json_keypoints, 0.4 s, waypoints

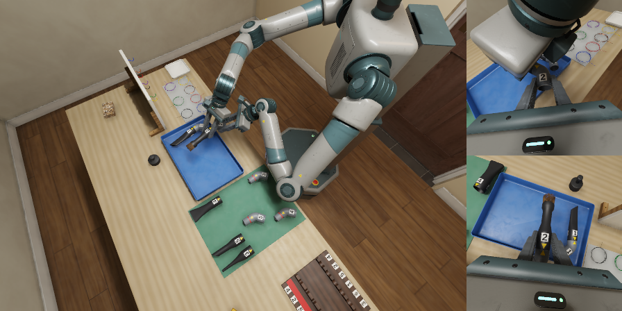R 643 249 114, 32 36 -88, 76 -65 1, 36. L 579 208 116, 73 0 -68, -2 -100 -1, 36. Camera 449 768 995, 6 -42 -90, -99 -12 -1
{"right": {"points": [604.3, 206.1, 219.2, 621.9, 267.2, 113.7, 664.1, 231.2, 114.5]}, "left": {"points": [490.8, 208.2, 197.3, 578.3, 179.5, 115.4, 579.1, 235.8, 115.9]}}

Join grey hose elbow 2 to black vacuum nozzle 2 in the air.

{"right": {"points": [604.5, 206.9, 220.0, 625.7, 264.4, 114.3, 660.5, 234.5, 115.0]}, "left": {"points": [490.4, 207.9, 197.3, 577.7, 170.2, 115.2, 578.8, 244.5, 115.8]}}
